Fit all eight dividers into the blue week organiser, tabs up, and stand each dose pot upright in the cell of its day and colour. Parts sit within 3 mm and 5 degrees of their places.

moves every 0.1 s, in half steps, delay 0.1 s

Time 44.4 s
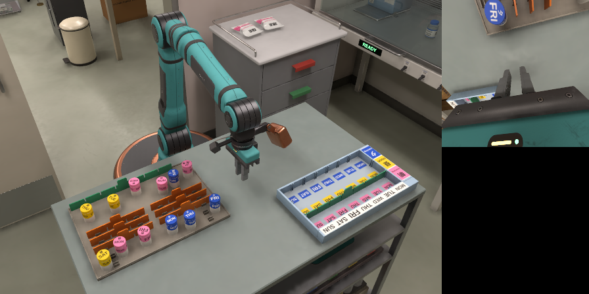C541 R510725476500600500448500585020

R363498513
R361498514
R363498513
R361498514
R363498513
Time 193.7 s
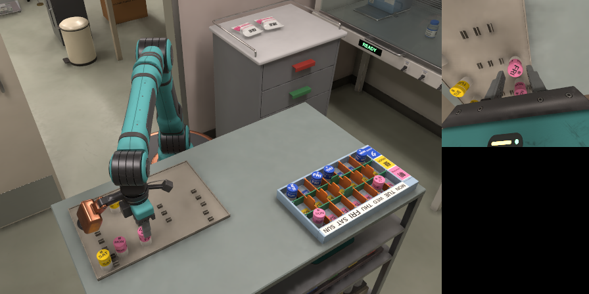C541 R442730431500600500552500414046

R500528503
hold
R500502503
hold
R500498503500500500482
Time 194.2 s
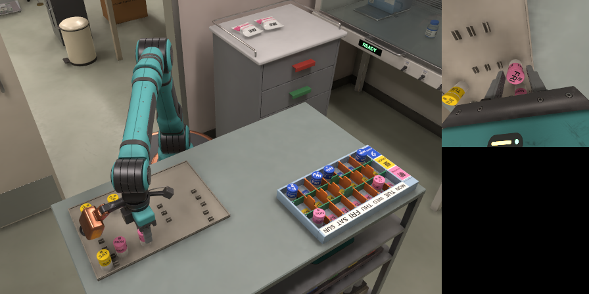C541 R442736431500600500552500414046

hold
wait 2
R501496502500500500494
hold
hold
R504466505
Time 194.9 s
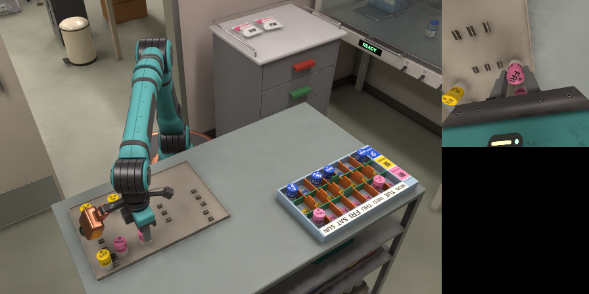C541 R442736431500600500552500414033

R514434507
R543410510
R574414515
R606434519
R623456523
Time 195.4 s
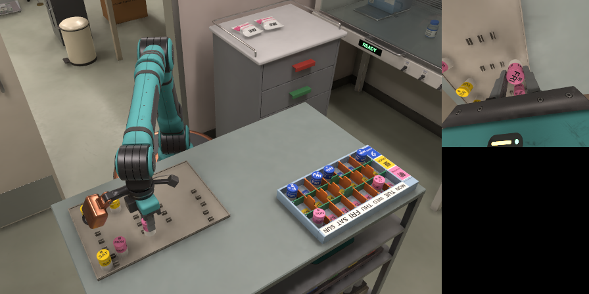C541 R448724432500600500552500414033

R633478525
R634488526
R634494526
R634496526
R636498525
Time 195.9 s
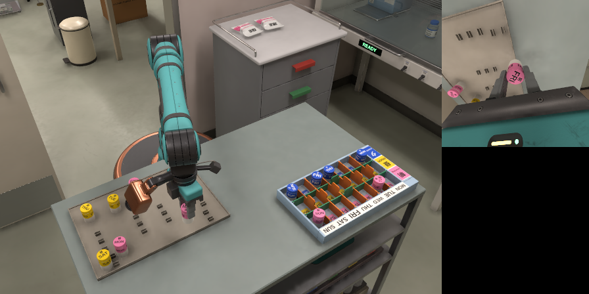C541 R476718437499600500552501414033

R636498525
R636496525
R636496525
R636498525
R636498525
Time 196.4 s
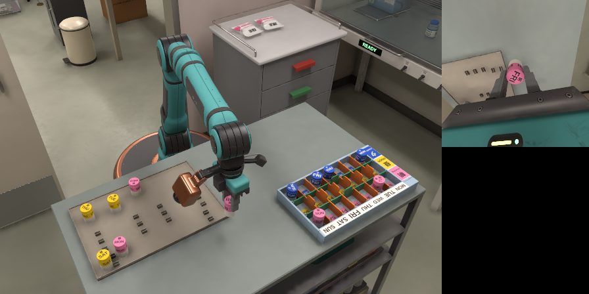C541 R506718442499600500552500414033

R634498526
R634496526
R634498526
R636498525
R636498525
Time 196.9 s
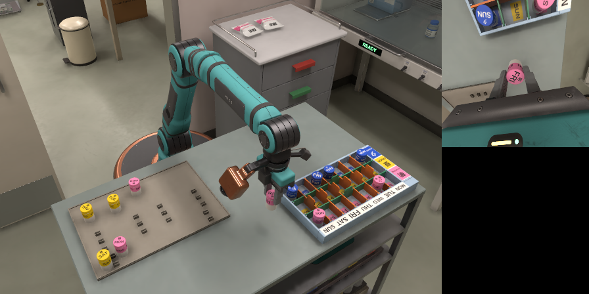C541 R539718448499600500552500414033

R634498524
R633498525
R633498525
R634498526
R630500525
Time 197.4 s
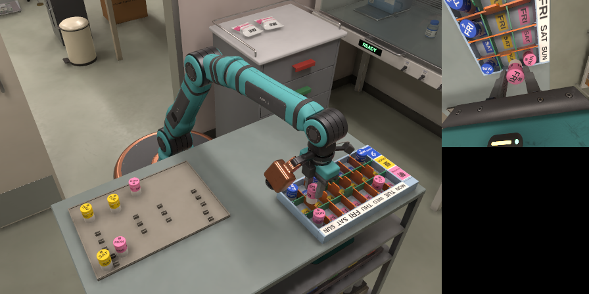C541 R569718453499600500552500414033

R611506520
R585512516
R549508511
hold
hold
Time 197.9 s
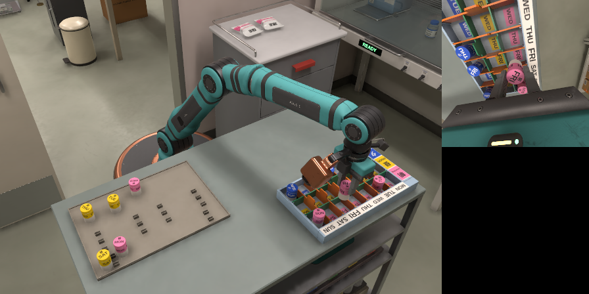C541 R589720456499600500552501415033

hold
hold
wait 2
R497498500
R494498500
hold
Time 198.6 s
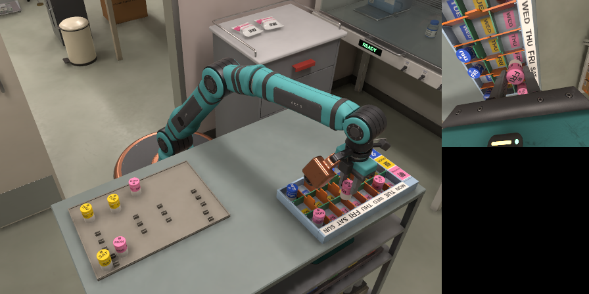C541 R589720456500600500552500415033

hold
hold
hold
R500528503
R501556502
R501576502
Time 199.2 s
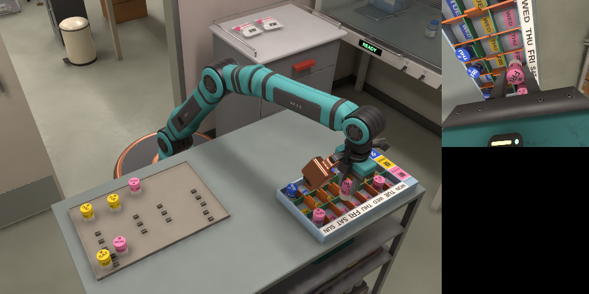C541 R589722456500600500552500414033

R498570501
R497550503
R497530503
R498512501
hold
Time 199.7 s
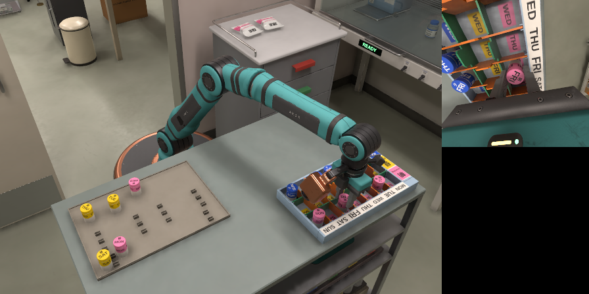C541 R589735456500600500552500414033

hold
R498498501
hold
R498498501499500498513
hold
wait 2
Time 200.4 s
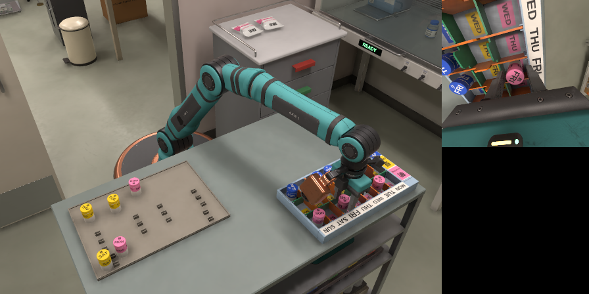C541 R589736456500600500552500414046

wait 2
R498468501
R491440502
R461428507
R424440513
R393464517
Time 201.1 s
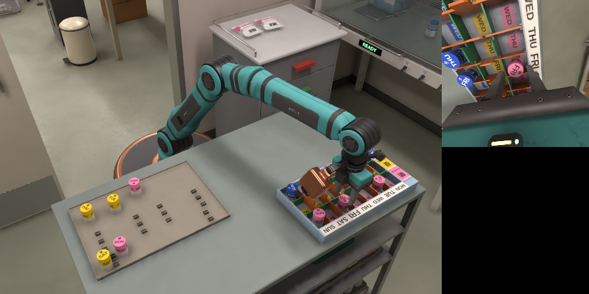C541 R586727457500600500552500414046

R377480520
R371494519
R370498521
R370498521
R370498521
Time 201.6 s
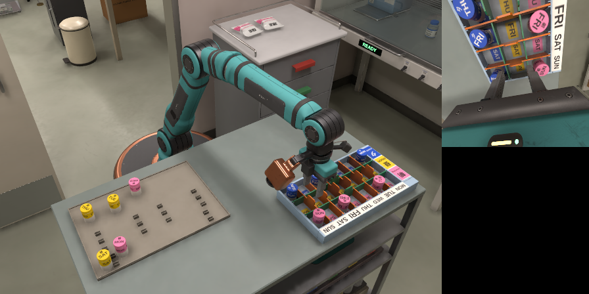C541 R559724461501600500552499415046

R370498521
R370498521
R370498521
R372498521
R372498521
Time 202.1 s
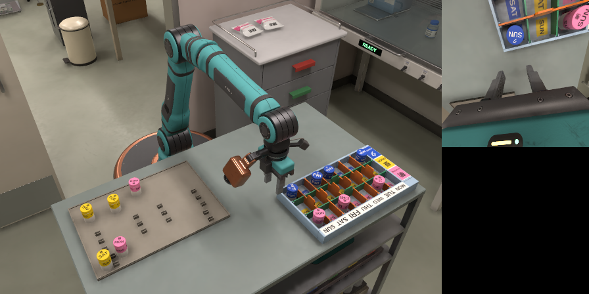C541 R530725464501600500552499415046

R371496522
R371496522
R371498522
R372498521
R372498521
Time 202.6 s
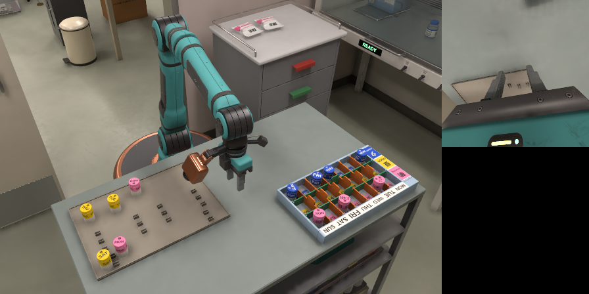C541 R502725469501600500552499414046

R371498522
R371498522
R371498522
R372498521
R372498521
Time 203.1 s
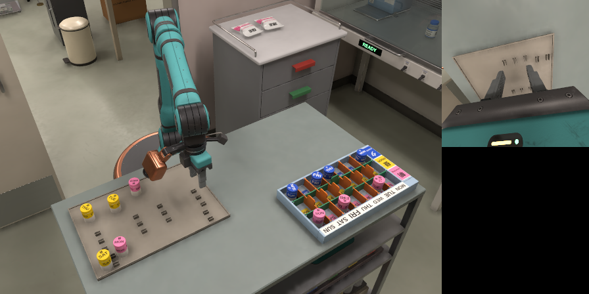C541 R476725472501600500552499415046

R372498521500500503500
R371498522
R371498522
R372498521
R377500520
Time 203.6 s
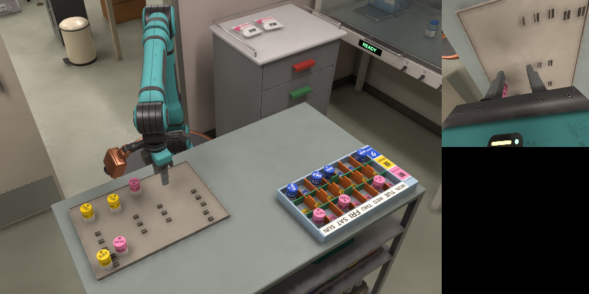C541 R448725476501600500552500415046

R401512517
R430522514
R464520507
hold
hold
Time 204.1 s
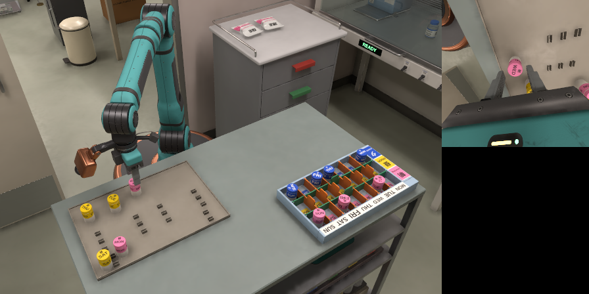C541 R427729479500600500552500414046

hold
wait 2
R503498503
hold
hold
R503496503
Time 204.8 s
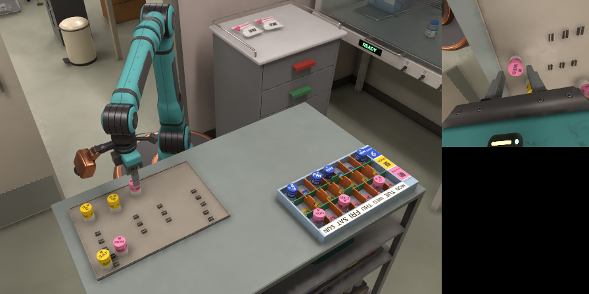C541 R428729479500600500552500415046

hold
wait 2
R500518503
R501538502
R501542502
R501528502
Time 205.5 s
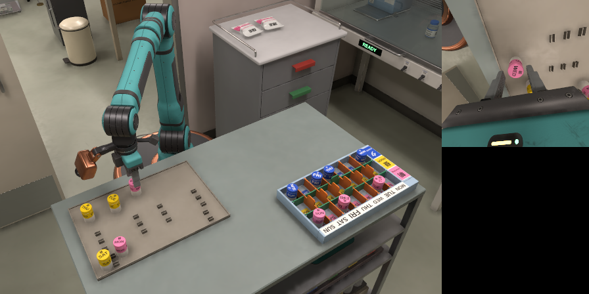C541 R428732479500600500552500415046

R500512503
hold
hold
R501496502500500500482
hold
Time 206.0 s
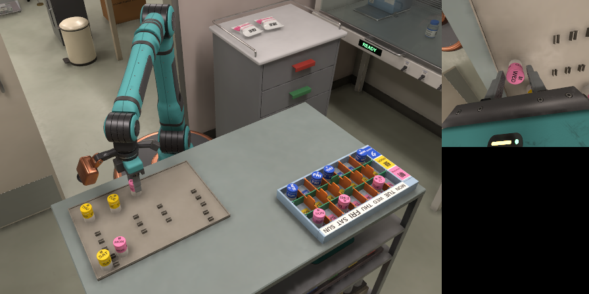C541 R428736479500600500552500415046

hold
R500498503
hold
R500498503500500500494
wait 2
R505466503
R513436502
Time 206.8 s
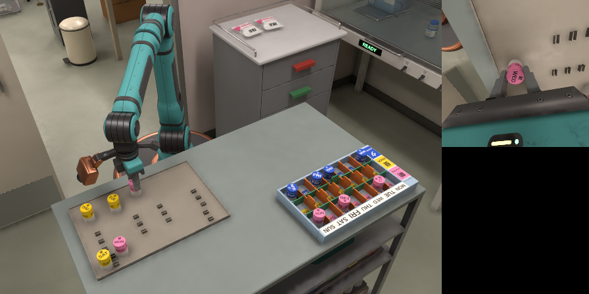C541 R428736479500600500552500415033

R541412501
R572414498
R605434496
R624456496
R631478495
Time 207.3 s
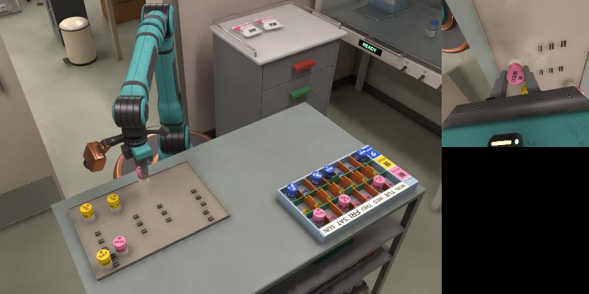C541 R441720478499600500552500414033

R634490495
R635496494
R638498494
R638498494
R635498494
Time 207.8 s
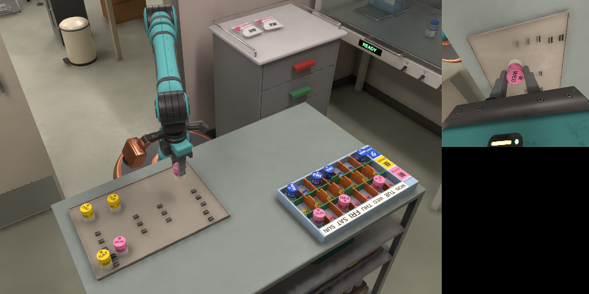C541 R471718477499600500552501415033

R635498494
R635500494
R638498494
R636500495
R635500494
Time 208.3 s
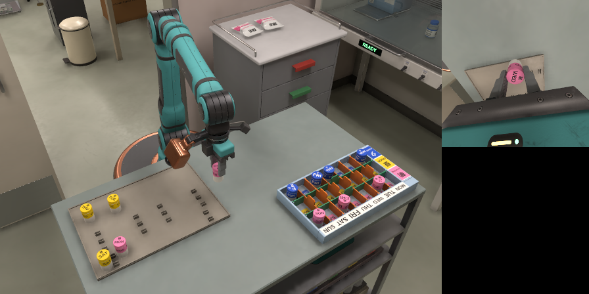C541 R498718475499600500552500415033

R635500494
R635498494
R635498494
R635498494
R634498492
